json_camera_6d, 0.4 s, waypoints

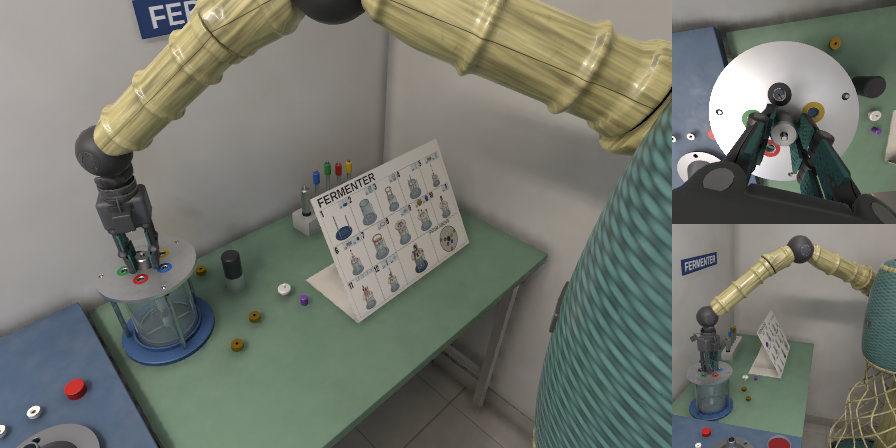R -381 64 884, 3 81 59, 96 -19 22, 29. Base. Camera 784, -2 -80 -59
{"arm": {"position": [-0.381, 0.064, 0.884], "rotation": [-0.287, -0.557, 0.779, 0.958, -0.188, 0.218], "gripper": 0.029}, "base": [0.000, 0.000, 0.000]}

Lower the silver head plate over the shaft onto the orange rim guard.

{"arm": {"position": [-0.381, 0.070, 0.888], "rotation": [-0.287, -0.557, 0.779, 0.958, -0.188, 0.219], "gripper": 0.000}, "base": [0.000, 0.000, 0.000]}
